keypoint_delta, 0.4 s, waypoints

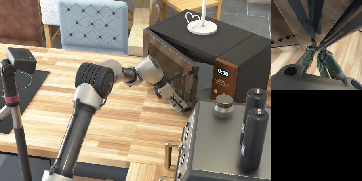R 194 1157 1603, 59 81 6, 11 0 -99, 13. Camera 1249, 0 56 83, 100 0 0

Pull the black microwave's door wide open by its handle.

R400500488506500456495500482
